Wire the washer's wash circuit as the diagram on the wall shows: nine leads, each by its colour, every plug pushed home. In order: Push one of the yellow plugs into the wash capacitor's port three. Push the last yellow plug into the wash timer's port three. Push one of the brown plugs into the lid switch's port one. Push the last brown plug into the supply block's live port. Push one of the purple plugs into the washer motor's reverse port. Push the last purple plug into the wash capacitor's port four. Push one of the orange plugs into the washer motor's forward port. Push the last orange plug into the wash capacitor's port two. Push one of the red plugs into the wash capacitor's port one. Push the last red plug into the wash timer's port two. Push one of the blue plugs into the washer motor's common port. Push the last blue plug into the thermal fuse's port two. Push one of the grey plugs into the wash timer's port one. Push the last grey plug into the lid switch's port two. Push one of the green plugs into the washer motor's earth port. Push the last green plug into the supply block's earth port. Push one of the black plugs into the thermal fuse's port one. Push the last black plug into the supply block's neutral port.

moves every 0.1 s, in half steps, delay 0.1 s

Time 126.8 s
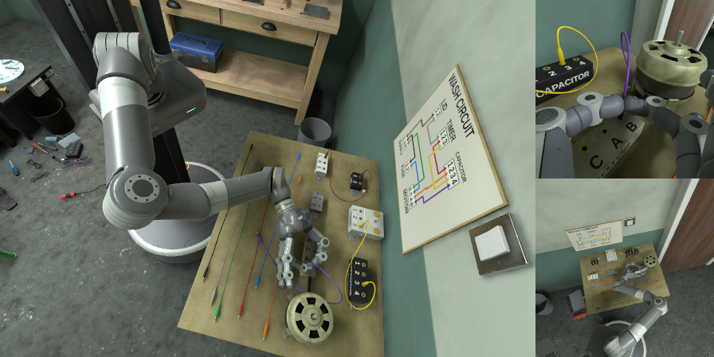C557 R552678287543522413411493454000t500487659i530595676m500507661r470596676e447617303

Rt500501496i500520489m500499495r500520489
Rt500493499i500522487m500510498r500519489
Rt500492499i500519487m500512499r500518488
Rt500492499i500513490m500512501r500515488
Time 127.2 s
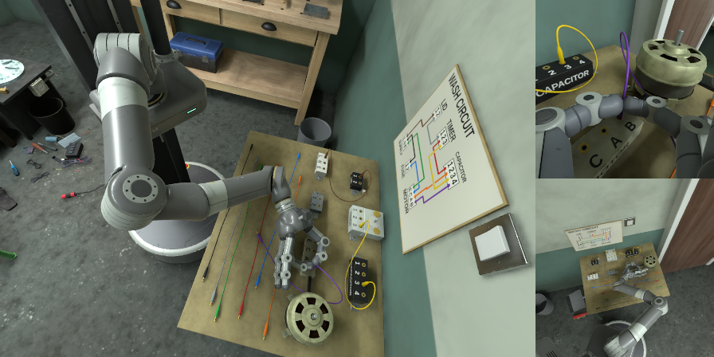C557 R551678287543524413411493454002t500484658i530614666m500510658r470612667e446616302

Rt500496499i500509493m500506501
Rt500499499
R499496503t500501500m500499500
R493480517504500503500i500501499
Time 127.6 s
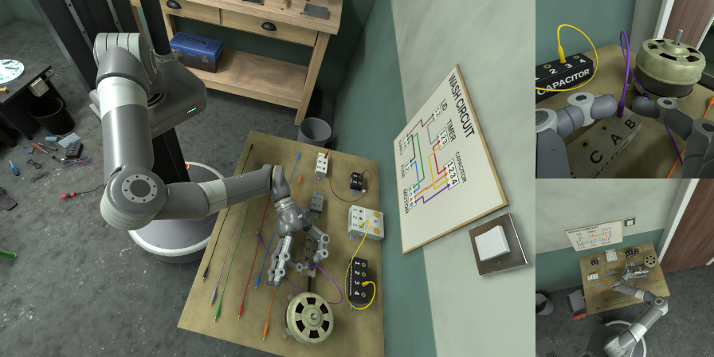C557 R551678288543524413411493454016t500479657i530624658m500519660r470624657e446616302

R483462533509500505500
R477446536515502508500
R477440531521502512500
R474454524527502514500
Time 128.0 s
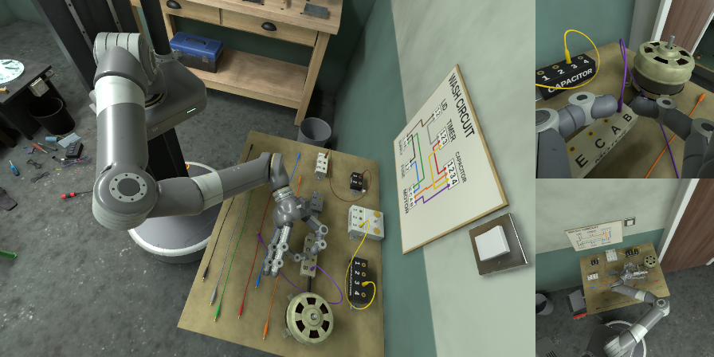C557 R548670294542531415412493454014t500480658i530623658m500518660r470625657e442613301

R469476519532504516500e464476491
R468486516533504517500
R469488515533504517500
R468488518535504517500
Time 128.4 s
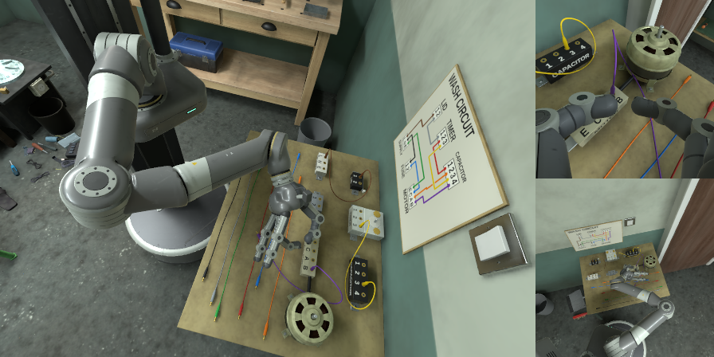C557 R541664298535554424412493454014t500480658i530623658m500517660r470625657e435606299

R468488518535502517500
R467488518535502517500
R462486518533504517500e472480498
R455486522533502517500e469484500
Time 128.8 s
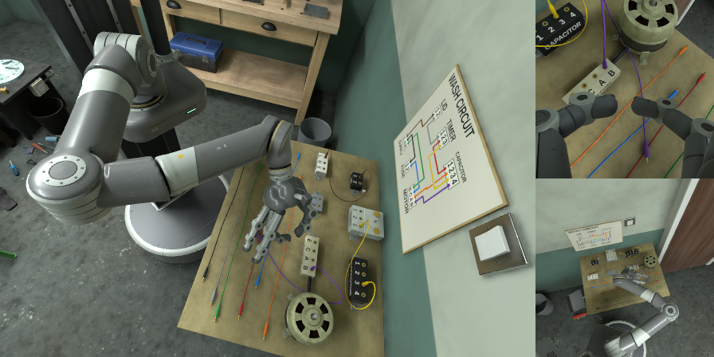C557 R534661303526575440412494454014t500480658i530623658m500517660r470625657e429599298

R450486524535502517500e464480500
R446482526535504517500e465470501
R441482531535504517500e463472502
R434482534536502518500e460472504
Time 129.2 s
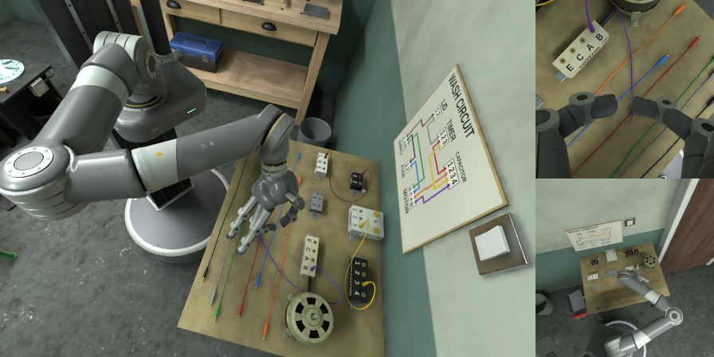C557 R521658310514592463411495454014t500480658i530623658m500517660r470625657e419593298

R435482531533502517500e461470506
R460488519520502510500e478484504
R487496506e492492502
Re503496501
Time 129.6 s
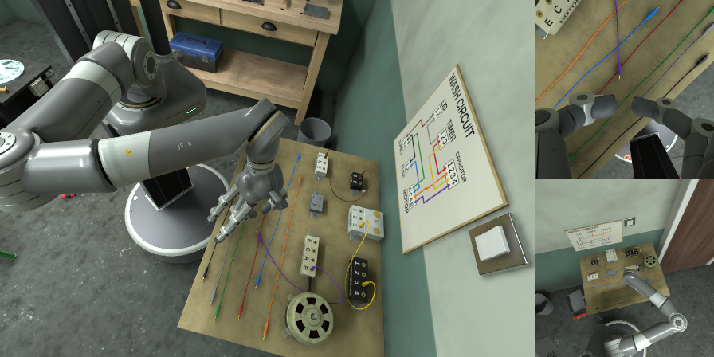C557 R510655316505598480411495454014t500480658i530623658m500517660r470625657e412590299

hold
R501506497501500502500
R506538490499498503500
R513572480500496504500e519556493
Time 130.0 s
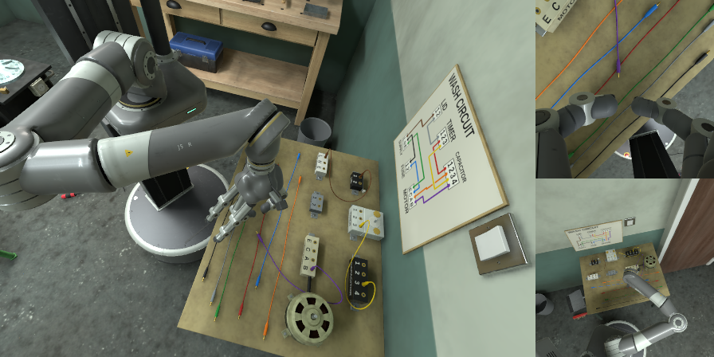C557 R510655316504598481411495454014t500480658i530623658m500517660r470625657e413590299

R515584477500496504500e522572494
R515584477497496504500e518570496
R514582478497496504500e518566500
R515578480499496503500e514562502
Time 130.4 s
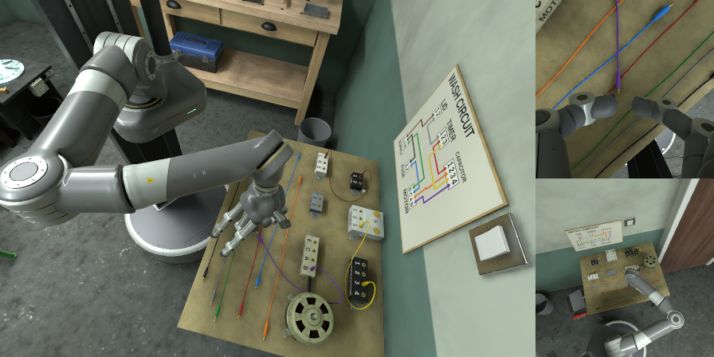C557 R513672311501598481413491451014t500480658i530623658m500517660r470625656e417603298

R511568486499496503500e508552503
R505552491e506540504
R503538496e502532504
R501528497
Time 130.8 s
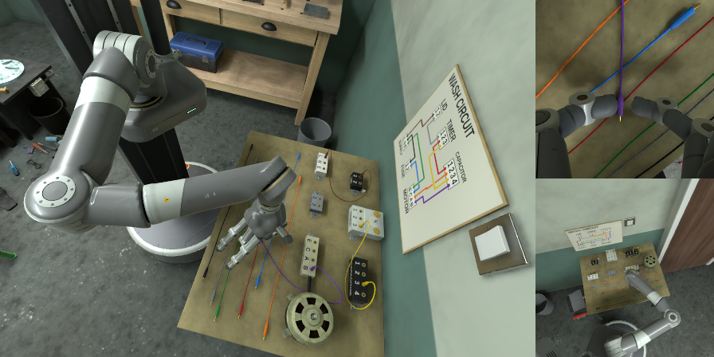C557 R515689307499598480415489449014t500480658i530623658m500517660r470625656e420616298

R500516500
hold
hold
Rt500504500m500496500
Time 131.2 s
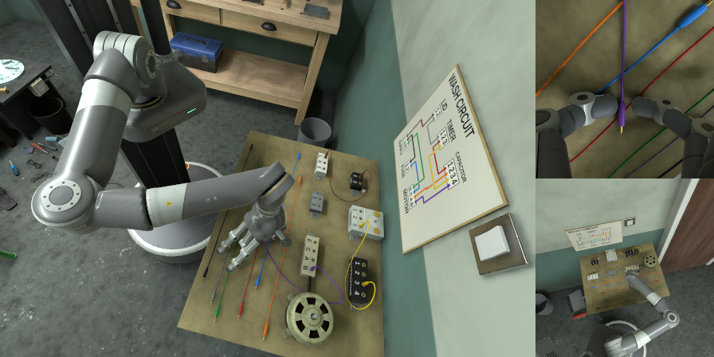C557 R515691307499598480415489449014t500480658i530623658m500517660r470625656e420618299

hold
R498500501t500504500m500495500
Rt500504500m500495500
Rt500504500m500495500
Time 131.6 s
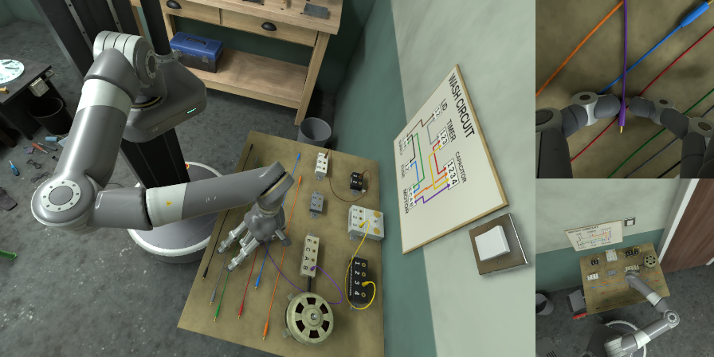C557 R515691308499598480415489449007t500483658i530623658m500514660r470625656e420618299

Rt500504500m500495500
Rt500504500m500495500
Rt500502499i500501499m500496498r500499501
Rt500505497i500497502m500492495r500496504
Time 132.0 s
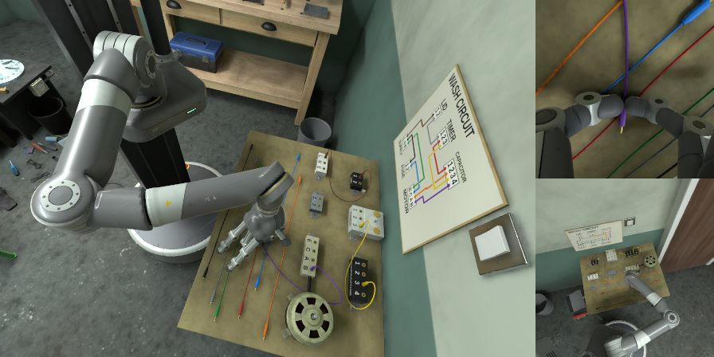C557 R515691307499598480415489449000t500487658i530623658m500509660r470625656e420618299

Ri500493506m500493496r500493506
R500498500t500502499m500496498r500493506
R500488500t500502499r500492506
R500474500r500492506
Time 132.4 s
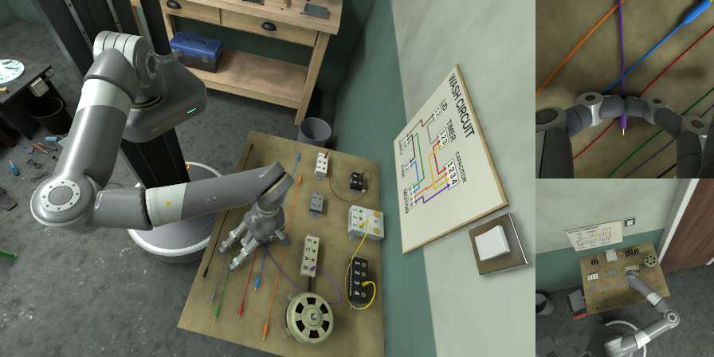C557 R515691307499598480415489449000t500488657i530616664m500507659r470619661e420618299

R500458500r500492506e498472496
R500450500e501470497
R502466499
R502488499
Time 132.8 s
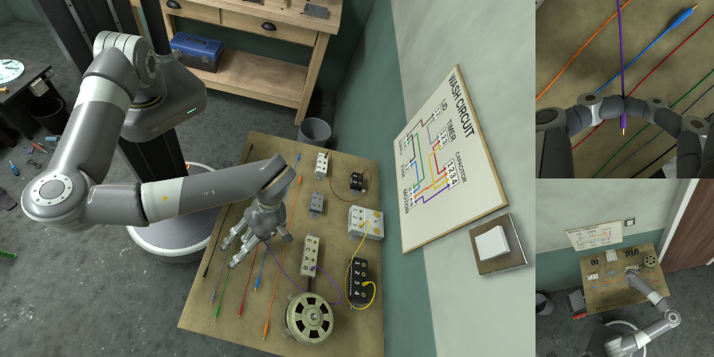C557 R515682307500598480415489449000t500488657i530616664m500507659r470610668e420611298

hold
R500500500r500500499
R503494501
R515464499496504497500r500501499
